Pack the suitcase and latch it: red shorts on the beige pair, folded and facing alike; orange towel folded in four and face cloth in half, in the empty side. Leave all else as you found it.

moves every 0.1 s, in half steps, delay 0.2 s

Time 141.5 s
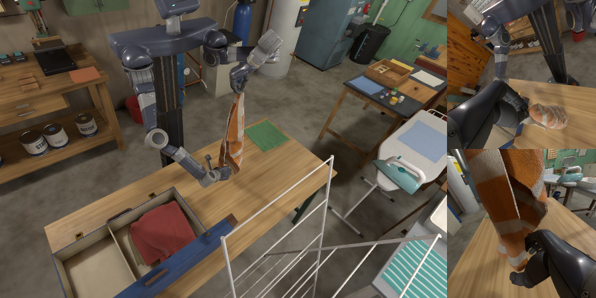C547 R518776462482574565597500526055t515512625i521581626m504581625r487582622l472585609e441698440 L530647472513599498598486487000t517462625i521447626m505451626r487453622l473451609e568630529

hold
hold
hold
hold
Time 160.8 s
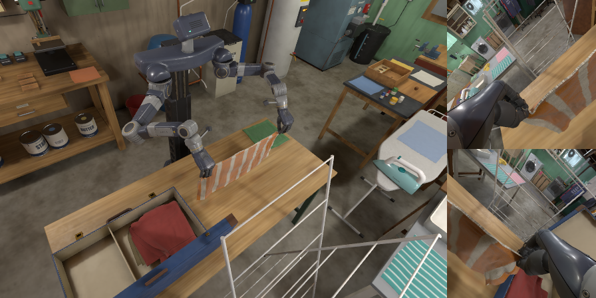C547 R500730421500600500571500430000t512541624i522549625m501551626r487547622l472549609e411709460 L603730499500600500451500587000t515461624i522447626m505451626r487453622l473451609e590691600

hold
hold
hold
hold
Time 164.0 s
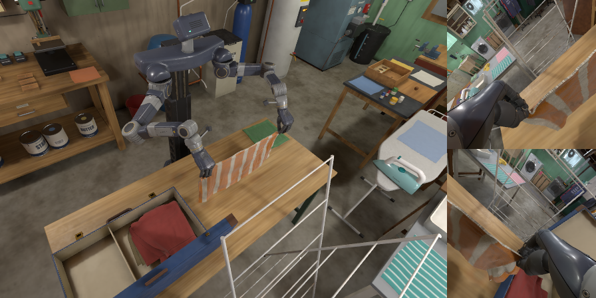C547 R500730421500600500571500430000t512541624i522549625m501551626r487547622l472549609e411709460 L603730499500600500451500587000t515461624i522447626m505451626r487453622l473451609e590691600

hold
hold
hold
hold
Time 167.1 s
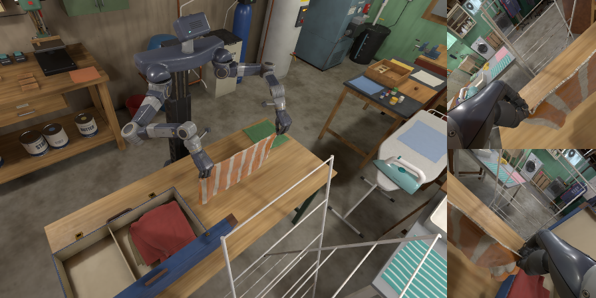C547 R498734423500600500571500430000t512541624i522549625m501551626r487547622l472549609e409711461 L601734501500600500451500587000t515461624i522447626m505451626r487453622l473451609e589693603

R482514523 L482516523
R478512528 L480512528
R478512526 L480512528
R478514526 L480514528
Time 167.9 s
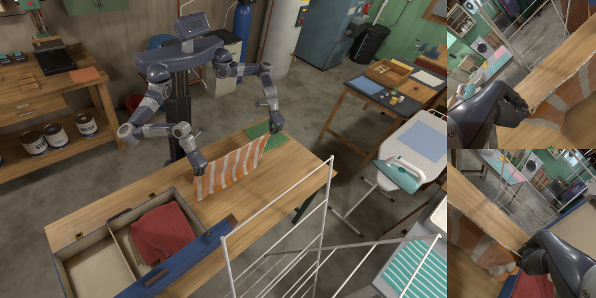C547 R491742432500600500571500430000t512541624i522549625m501551626r487547622l472549609e401719467 L595742510500600500451500587000t515461624i522447626m505451626r487453622l473451609e587698612

R480524526 L480524526
R480526526e477518522 L480528526
R480526526e478516524 L482528525
R480528524e480520526 L482526525
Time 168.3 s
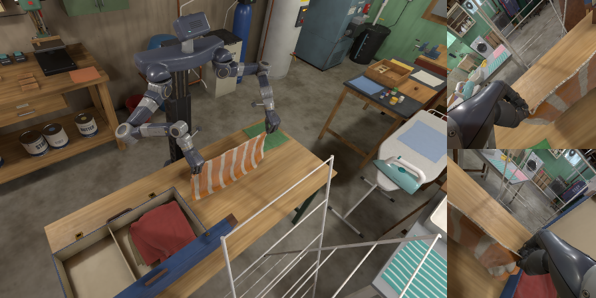C547 R487746437500600500571500429000t512541624i522549625m501551626r487547622l472549609e397723472 L590746515500600500451500587000t515461624i522447626m505451626r487453622l473451609e585700617

R480528524 L480526526
R480526526 L480526526
R480526526 L480528528
R480526526 L482528527
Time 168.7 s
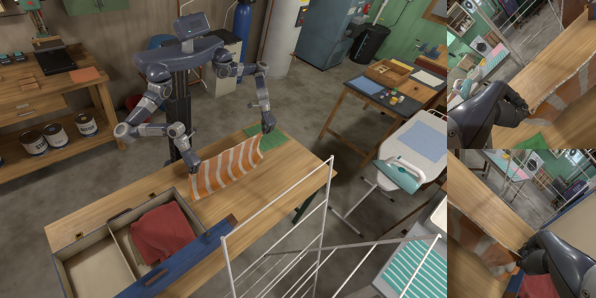C547 R483753442500600500571500429000t512541624i522549625m501551626r487547622l472549609e392727478 L586753521500600500451500587000t515461624i522447626m505451626r487453622l473451609e583704622

R480526526 L482526525
R480528524 L482526525
R480528524 L480528526
R480530524 L482530523e483514521
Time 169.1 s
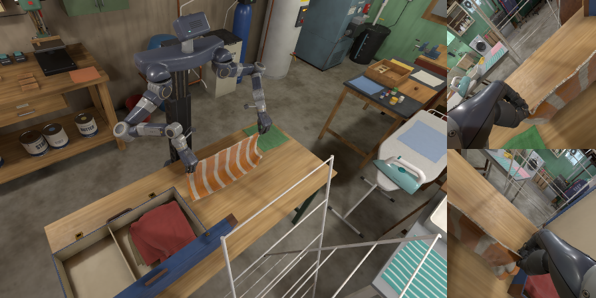C547 R479759448500600500571500429000t512541624i522549625m501551626r487547622l472549609e388732485 L582759526500600500451500587000t515461624i522447626m505451627r487453622l473451609e579708628

R482532523 L482532523e483512519
R483532521 L484532523
R483532521 L484532523
R481532521e482506536 L483532521
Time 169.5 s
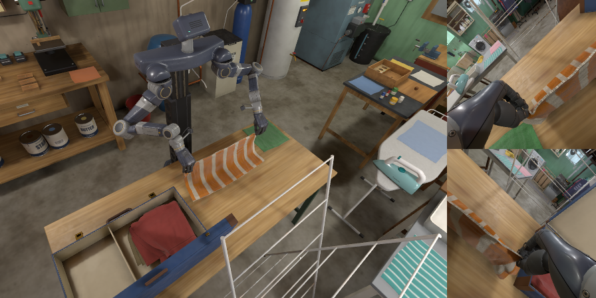C547 R476765452500600500571500429000t512541624i522549625m501551626r487547622l472549609e385736494 L579765530500600500451500587000t515461624i522447626m505451626r487453622l473451609e575712633

R481532521 L484534523
R481532521 L484534523
R481534521e476490526 L484532523
R483534521e470474513 L483532521
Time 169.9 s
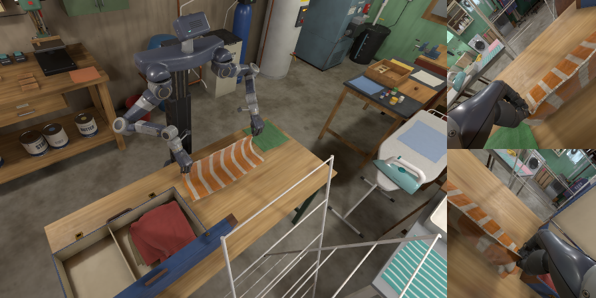C547 R472773457500600500571500429000t512541624i522549625m501551626r487547622l472549609e381738502 L575773536500600500451500587000t515461624i522447626m505451627r487453622l473451609e570716637

R481532521e471468507 L483532521
R481532521e472470505 L484532523
R483530521e476472504 L484532523
R488518514e486482502 L490518514
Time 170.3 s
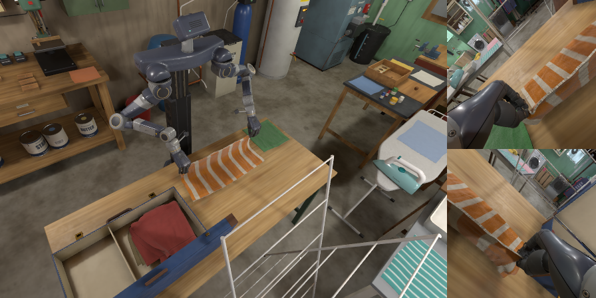C547 R469780462500600500571500430000t512541624i522549625m501551626r487547622l472549609e376734506 L571781540500600500451500587000t515461624i522447626m505451626r487453622l473451609e564720642

R495506505
hold
hold
hold
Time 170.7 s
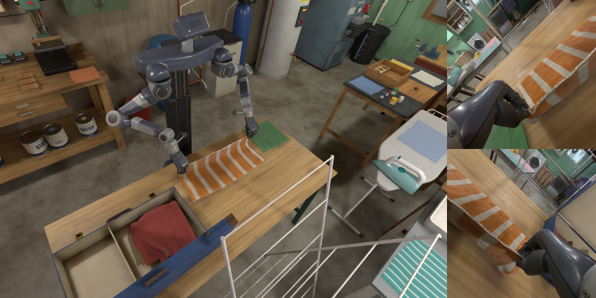C547 R466785465500600500571500429000t512541624i522549625m501551626r487547622l472549609e373731507 L569785543500600500451500587000t515461624i522447626m505451626r487453622l473451609e560722644

L498500502
hold
R498498500 L500498500
R505496491502500502500e505488469 L507496493502500502500
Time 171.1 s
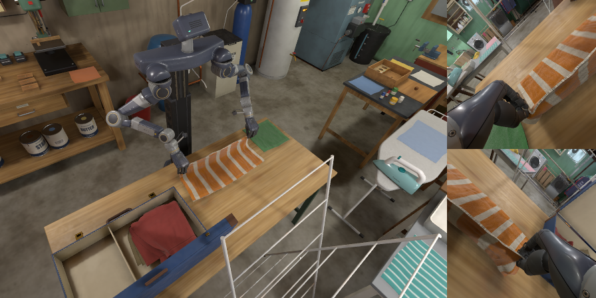C547 R467785465500600500571500430000t512541624i522549625m501551626r487547622l472549609e373731507 L569785543500600500451500587000t515461624i522447626m505451626r487453622l473451609e560721644

R513494480505500505500e512476437 L515494483507500503500
R518492475507500507500e521480433 L518492477509500505500
R520492474507500507500e523490445 L520492474509500505500
R518492475505500505500 L518492477509500503500
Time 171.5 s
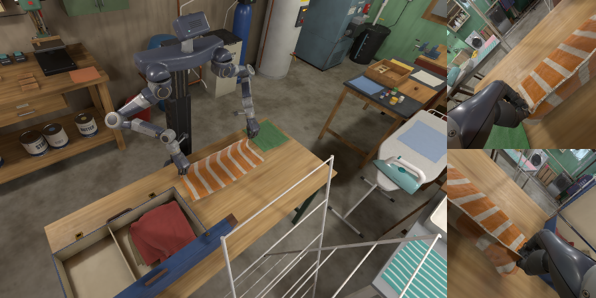C547 R468784463498600502571503430000t512541624i522549625m501551626r487547622l472549609e374728500 L571784541499600502451497587000t515461624i522448626m505451627r487453622l473451609e564721641

R516492477505500505500 L516492477507500503500
R517498479505500505500e531508468 L516498477507500505500
R517506479505500507500e534512472 L518506477509500505500
R516510477507500507500 L518510477509500503500
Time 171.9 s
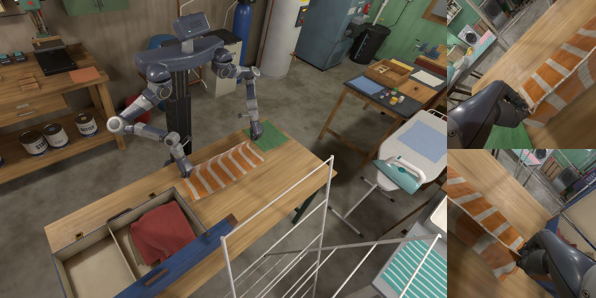C547 R473783456493599507571510430000t512541624i522549625m501551626r487547622l472549609e380727489 L575783535495599509451490587000t515461624i522448626m505451627r487453622l473451609e572719632

R518510477507500505500 L518510477507500503500
R516510477505500505500 L519510479507500505500
R514510477505500507500 L519510479507500505500e523490457
R517510479505500507500 L518510477507500503500
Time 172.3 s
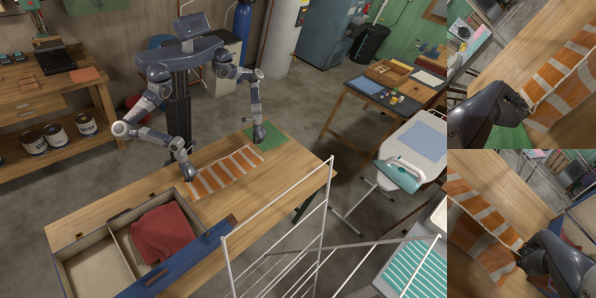C547 R477785451488598513570518431000t512541624i522549625m501551626r487547622l472549609e387728483 L580785529491598515452482586000t515461624i522448626m505451627r487453622l473451609e577719623

R517510479505500505500 L518510477509500503500
R515514479505500505500 L517514479509500505500
R513516482505500505500 L515516481507500503500
R513518482505500505500 L513518482507500503500
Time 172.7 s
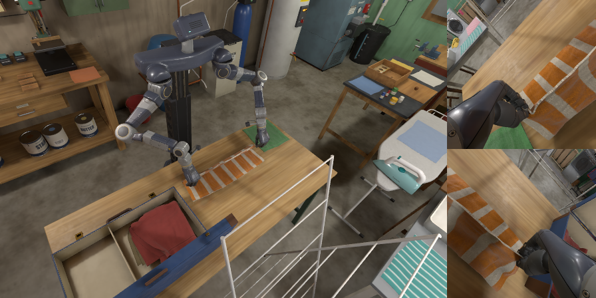C547 R480788446483597517569524432000t512541624i522549625m501551626r487547622l472549609e394727476 L584788524488597521452475584000t515461624i522448626m505451627r487453622l473451609e582717614

R513518482505500505500 L513520482507500503500
R513520483505500505500 L515520481507500503500
R513520483505500505500 L515518481507500503500
R513518482505502505500 L513518483507500503500
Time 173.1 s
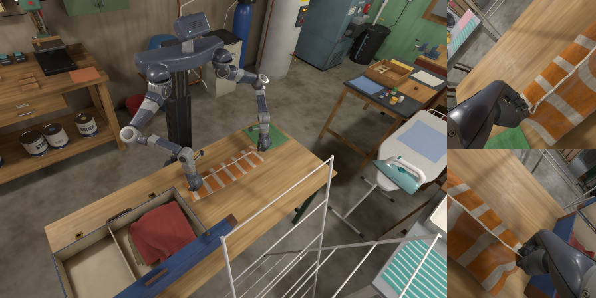C547 R483792442478595521568530433000t512541624i522549625m501551626r487547622l472549609e400727472 L587792520485595527453470583000t515461624i522448626m505451627r487453622l473451609e583718606

R511518482505502505500e533494482 L513520483507500503500
R509520484505500505500e532494484 L513520483505500503500
R510520486505500503500 L512520486505500503500
R510520488505500503500 L512522486505500503500
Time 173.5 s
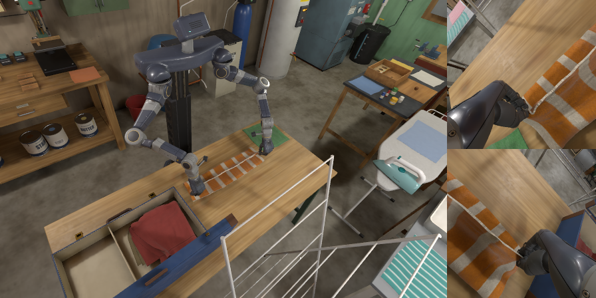C547 R486796438474593525566536434000t512541624i522549625m501551626r487547622l472549609e407727469 L590797516482593532454464581000t515461624i522448626m505451627r487453622l473451609e584719599

R510522488503500504500 L512522486504500501500
R510522486503500504500 L510520486504500501500
R508520488505500503500 L510520488505500503500
R505512493 L507514493504500501500
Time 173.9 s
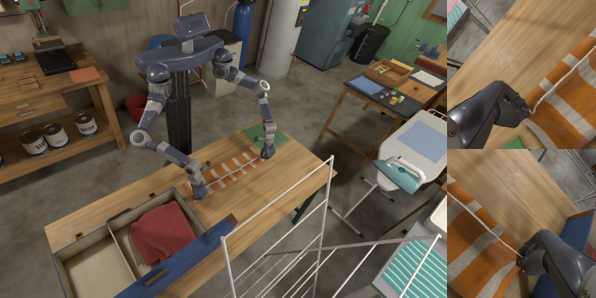C547 R489801435472592528565540435000t512541624i522549625m501551626r487547622l472549609e414727467 L593802512480592535455460580000t516461624i522448626m505451627r487453622l473451609e583721592

hold
hold
hold
hold
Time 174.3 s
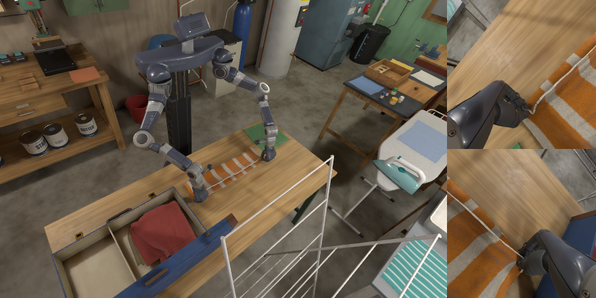C547 R490804434470591530564542436000t512541624i522549625m501551626r487547622l472549609e418728466 L594804511479590537455457579000t516461624i522448626m505451627r487453622l473451609e583722587

R500500500
R501500496 L503500495
R505500493 L507500491e501494482
R503500495
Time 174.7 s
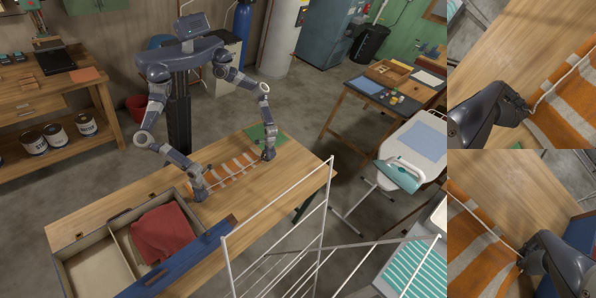C547 R490804434471591530565542436000t512541624i522549625m501551626r487547622l472549609e418728466 L594804511479591537455458579000t516461624i522448626m505451627r487453622l473451609e583722587

hold
hold
hold
Rt508535481i496481490m504489494r500502500l500502500 Lt504465481i497520490m500510493r500498500l499499500
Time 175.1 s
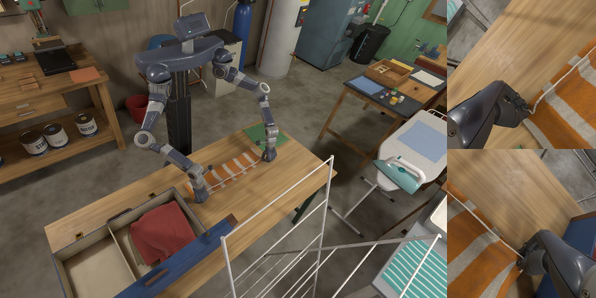C547 R491804433471591530565542436000t512541624i522549625m501551626r487547622l472549609e419728466 L595804509479591537455458579000t516461624i522448626m505451627r487453622l473451609e583721585

Rt505516492i498496497m503500497r500508500l499507501 L500500502t502483492i499503497m499498497r500492501l500494500
Rt503492499i499513500m501513499r500518500l499518501 Lt500505499i499489499m498486499r500480502l499484501
Rt502483500i500519501m499512499r500520500l500519500 Lt498515500i499485500m498481500r500481500l500483500
Rt503479502i498519500m499516500r500514500 Lt499519501i498486499m498485499r500486500l500488500
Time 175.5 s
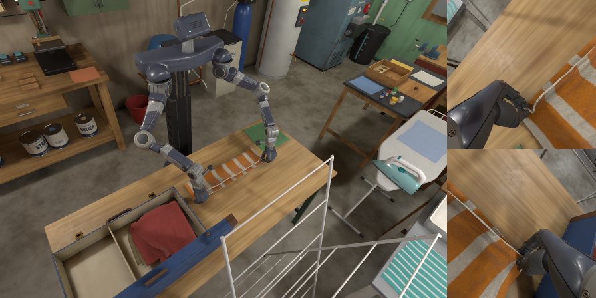C547 R491804433471591530565542436000t513542624i522550625m506552626r487549622l472551610e419728466 L595804509479591537455458579000t517460624i523446626m507449626r487450622l472449609e583721585

Rt501486501m500510500r500507500l501506499 Lt499513501i499491500m499491500r500494499l501493499
Rt500496500i499503499m500505500l501503499 Lt500504501i500497500m500498500l500495500
Ri500499500 Li500501500
Rm500499500 Lt500499500
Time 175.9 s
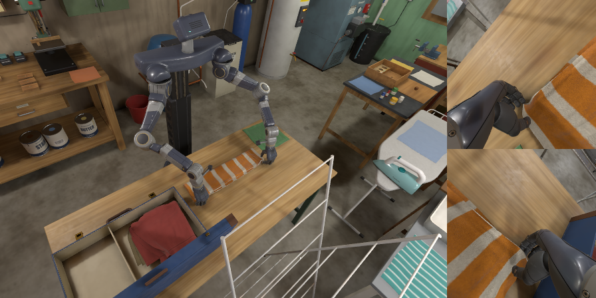C547 R491804433471591530564542436032t515523624i520571625m504570625r487569622l472570610e419728466 L595804510479591537455458579031t515476624i521430625m504431625r487431622l472432609e583721585

Rl500501500 Li500501500
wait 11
R500498502
hold
hold
hold
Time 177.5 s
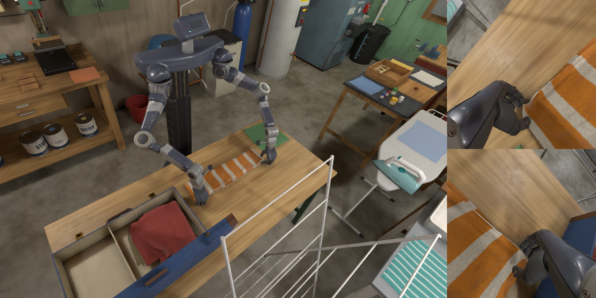C547 R491804433471591530565542436030t515524624i521569625m504569625r487569622l473571609e419728466 L595804509479591537455458579030t515476624i521431626m504431626r487430622l472429610e583721585

R501498496493500495500 L503498495493500495500
R507500491488500488500 L507500491485500493500
R509500490487500486500 L508500488482500491500
R508500488485500486500 L510500490482500489500
R508500486485500486500e487506508 L510500488482500489500
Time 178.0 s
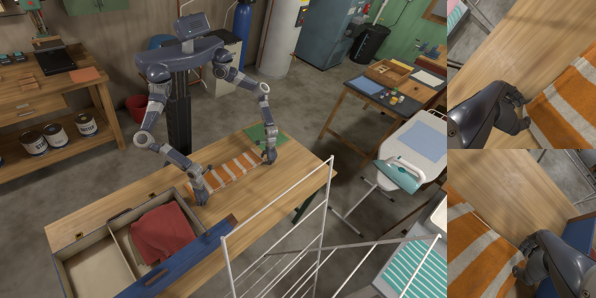C547 R492804431474593526566536434030t515524624i521569625m504569625r487570622l473571609e417729467 L596804508482593532454463581030t515476624i521431626m504431626r487430622l472429610e583722587

R510500488487500486500e489506508 L510500488482500491500
R512500486488500488500e495506507 L510498486486500492500
R511500484490500490500 L513498483489500494500
R513498482490500491500 L513498482489500494500
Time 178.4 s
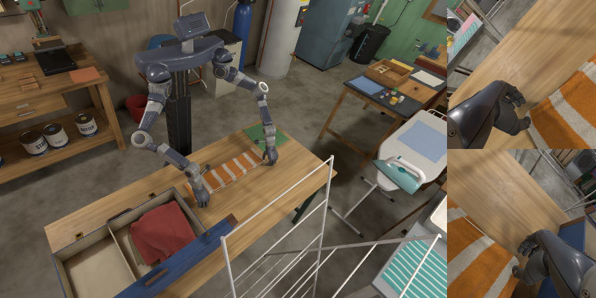C547 R494804428484597516569522431030t515524624i521569625m504569625r487570622l473571609e414730469 L599805505489598519452478585030t515476624i521431626m504431626r487430622l472429610e582724591

R513498482490500491500 L513500483489500494500
R513498483490500491500 L513500483489500494500
R512494486492500491500 L513494483489500494500
R505476493495500493500 L505474495491500495500e505492507
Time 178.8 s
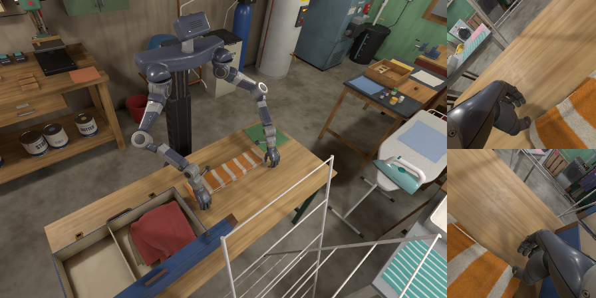C547 R498805423491599509571512430030t515524624i521569625m504569625r487570622l473571609e414732470 L602805500494599511451487586030t515476624i521431626m504431626r487430622l472429610e581726591

R498456500495500495500 L495456507495500497500
R495446505495500497500 L492446512495500497500
R493444509497500496500e481482493 L492444512495500497500
R495444507497500496500 L492444512
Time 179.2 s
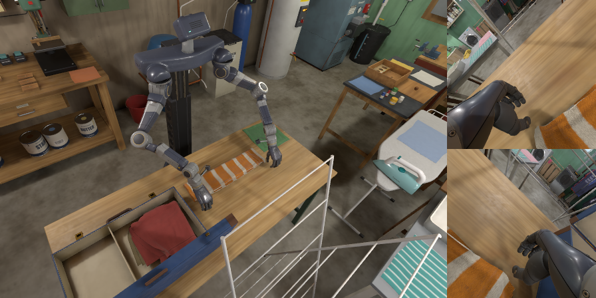C547 R500801421496600504571506430030t515524624i521569625m504569625r487570622l473571609e412732470 L604802498497600505451494587030t515476624i521431626m504431626r487430622l472429610e582724594

R495446505497500496500 L491446510498500498500
R495448505497500496500 L491446510496500499500e507478519
R495450507498500498500 L491450510496500499500e509476515
R497468507498500498500 L495470507
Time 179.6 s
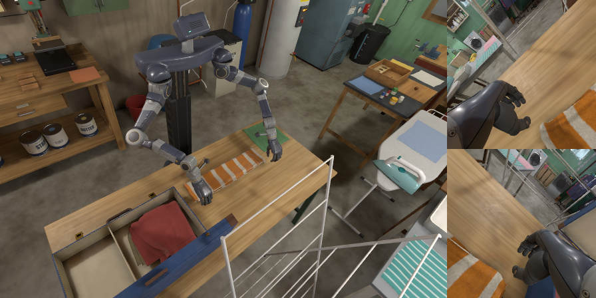C547 R499788422499600501571502430030t515524624i521569625m504569625r487570622l473571609e407729470 L602788500499600502451498587030t515476624i521431626m504431626r487430622l472429610e583721600

L497490505
R498500500
hold
hold
